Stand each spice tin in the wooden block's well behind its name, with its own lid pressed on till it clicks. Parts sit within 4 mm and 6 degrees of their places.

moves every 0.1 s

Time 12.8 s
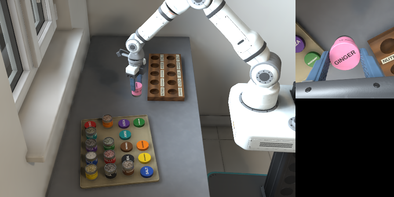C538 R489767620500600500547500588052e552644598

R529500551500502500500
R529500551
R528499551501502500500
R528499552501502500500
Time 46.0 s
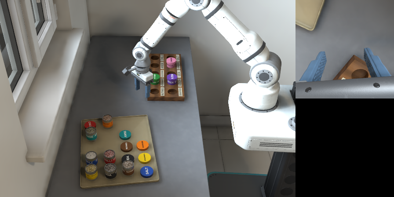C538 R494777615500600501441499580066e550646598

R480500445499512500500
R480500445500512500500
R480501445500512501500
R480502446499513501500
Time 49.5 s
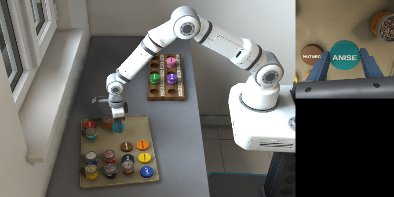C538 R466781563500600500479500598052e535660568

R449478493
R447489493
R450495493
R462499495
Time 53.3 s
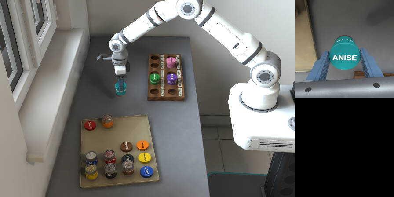C538 R471768621499600500486500599052e542655597

R528499552500502499500
R527499552
R527500552500502500500
R527499552
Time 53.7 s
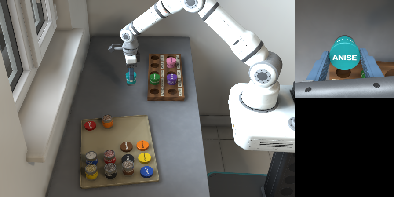C538 R482768643500600499488500599052e547653608

R527499552501502500500
R527499552
R527500552500501499500
R527500552500502500500
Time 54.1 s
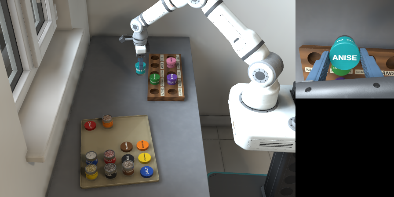C538 R493767665500600500490500599052e553654620

R527501552500502500500
R527501552
R527503552500501500500
R526506550501502500500
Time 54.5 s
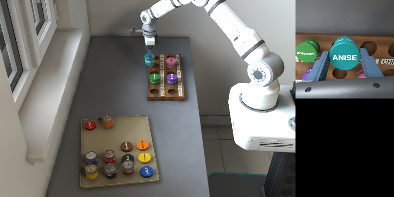C538 R505769687500600499492501600052e559658631

R524508545501502500500
R518511534
R511511522500501500500
R505510511
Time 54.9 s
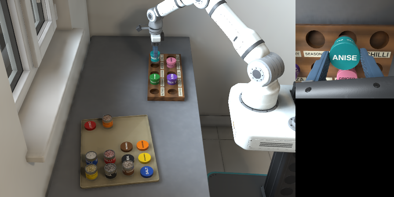C538 R511773699500600499494501600052e563664640

R502506504
R501503501
hold
hold
hold
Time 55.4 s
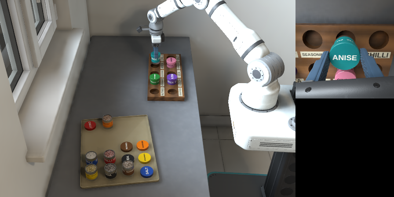C538 R512774700500600500494500600052e563665641

R498505501
R497512502
R498515501
R499513500
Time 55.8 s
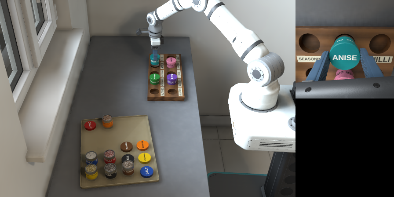C538 R511779700500600500494500600052e561668642

R500511499
R500511499
R501511500
R500508500
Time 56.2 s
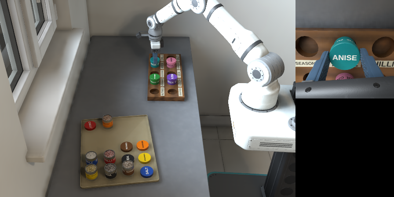C538 R511784700500600500494500600052e561671643

R500504500
R500501500
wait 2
R500500500500500500514
hold
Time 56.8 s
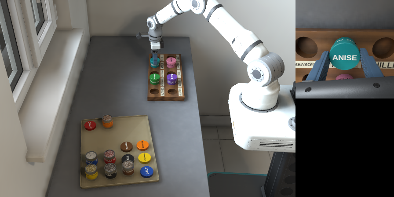C538 R511784700500600500494500600052e560672643

hold
hold
hold
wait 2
R500487499
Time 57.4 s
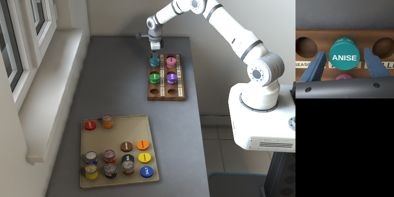C538 R511784700500600500494500600066e560672643

R500476496
R499472484
R498479470
R495488456500499500500
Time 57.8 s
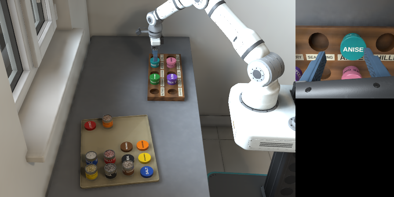C538 R510775694500600500494500600066e562663638

R494496447
R494499442500498499500
R494499441
R494500441500498500500
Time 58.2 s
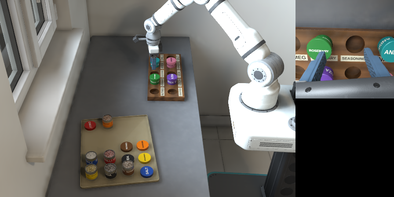C538 R508774674500600500492500600066e559652626

R495500442
R495500442499499500500
R494499442499498500500
R494499441
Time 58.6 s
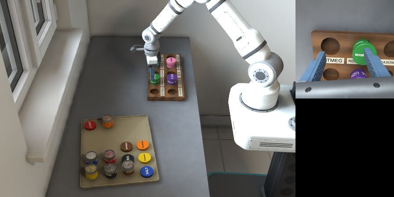C538 R505774646500600500490500599066e557646613

R494500441500498500500
R494500442
R494500442499498500500
R495499442
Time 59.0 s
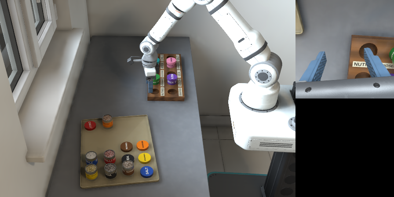C538 R503774625500600501488499599066e555642600

R495499442499499500500
R494500442500498500500
R494500441
R494500441
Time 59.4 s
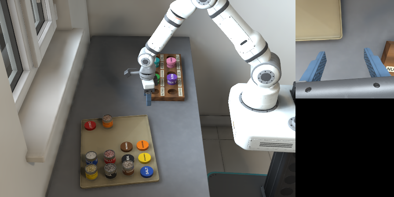C538 R500774600500600501485499599066e553640587

R494500442499499500500
R494501442499498500500
R494503442499498500500
R494508443499498500500
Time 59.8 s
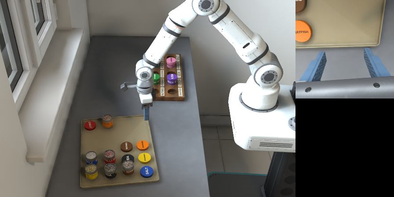C538 R498775572500600501483500599066e551640573

R494513445
R494521451500498500500
R496528459
R497528474499499501500
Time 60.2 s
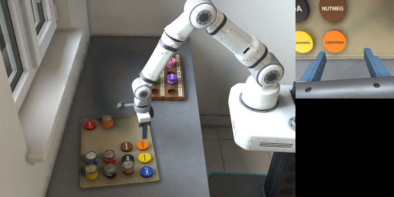C538 R495781553501600501481499598066e546647560

R499524487499499501500
R500515496
R500508499
R500503500
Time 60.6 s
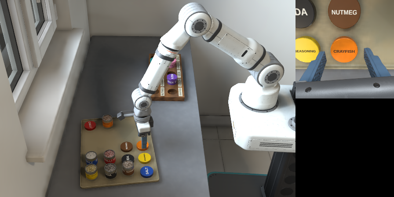C538 R495790548500600500480500598066e542652558

hold
hold
R501507499
R502514498
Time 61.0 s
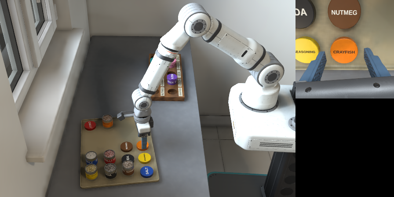C538 R495791548500600500480500598066e541653558

R501514499
R500510500500499500460
R500505500500500500460
R501503500500500500460
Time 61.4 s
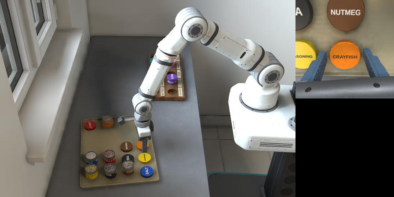C538 R495796548500600500480500598059e539656557

R500501500500500500460
R501500500500500500490
R500500500500500500490
R500500500500500500490
hold
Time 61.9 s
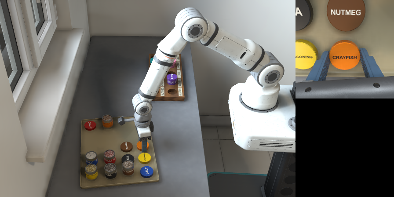C538 R495796548500600500479500598052e539656557

hold
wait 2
R498488501
R495475504
R486466513
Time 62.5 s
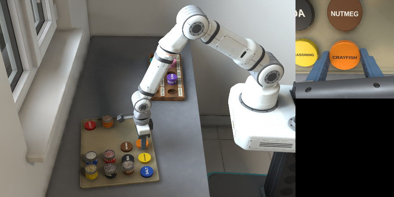C538 R494791548500600500480500598052e541653558

R475465522
R464470529
R460478533
R457486536
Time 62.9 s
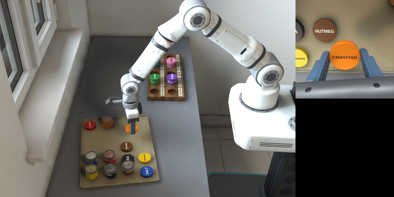C538 R481779559500600500479500598052e542650566

R456492537
R456497537
R459499535
R467500528
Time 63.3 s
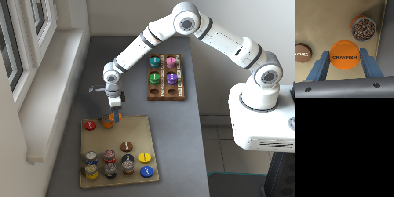C538 R463777575500600500479500598052e535659575

R476500520
R485499512
R491499507
hold
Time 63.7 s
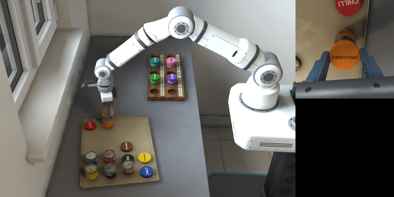C538 R456777581500600500479500598052e532665578

hold
hold
hold
hold
R499508499
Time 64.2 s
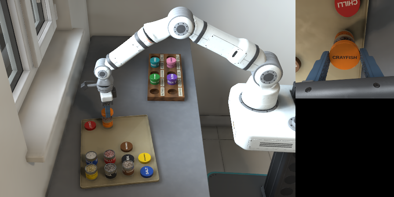C538 R456777581500600500479500598052e532665578

R498515499
R498517499
R500513500
R501510500
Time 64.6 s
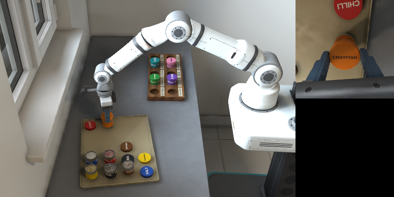C538 R455783581500600500479500598052e530669578

R500509500
R500508500
R500506500
R501507500
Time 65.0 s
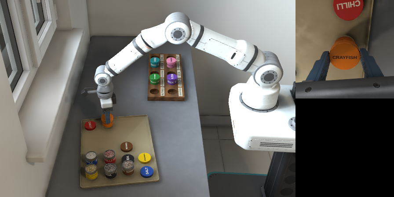C538 R455785581499600500479500598052e529670578

R501509500
hold
hold
R504497503
R510486507
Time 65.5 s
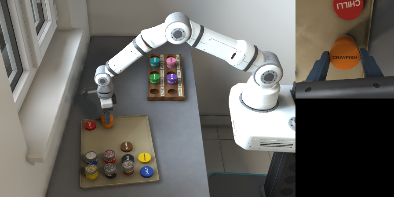C538 R455785581500600500479500598052e529670578

R523476517
R536473527500501500500
R543480534500502499500
R545487535500503499500
